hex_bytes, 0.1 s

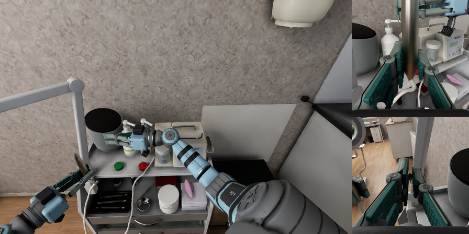R -246 440 467, -99 7 10, 11 12 99, 5. L -300 492 349, 50 2 86, 86 -1 -50, 17. Camera 1443, 0 59 81, 100 0 0

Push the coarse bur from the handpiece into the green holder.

73B86C7D4756892824FFD800800800800800800FFF
